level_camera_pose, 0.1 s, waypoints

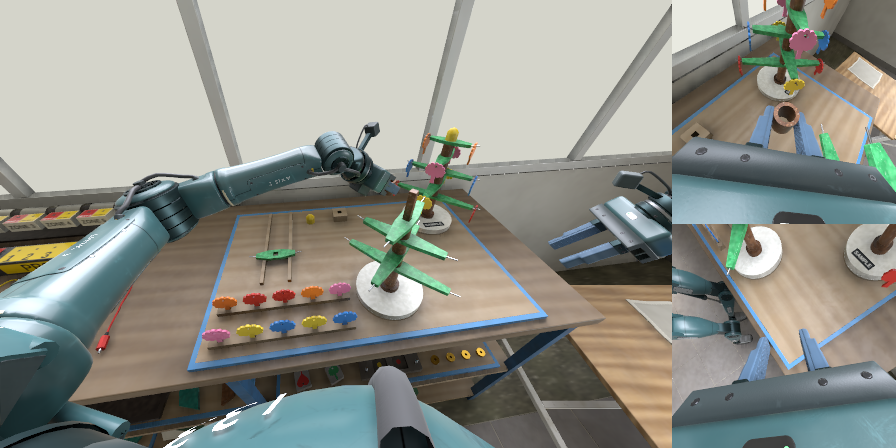R 460 332 312, -56 82 16, 27 0 96, 42. L 134 289 497, 66 60 46, 57 -1 -82, 28. Base. Camera 527, 0 64 77, 100 0 0
R615583328444582516527500596042 L533572374566560546557499418028 B500500500

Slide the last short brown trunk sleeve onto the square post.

L536557362561560552566499425000 B500501499
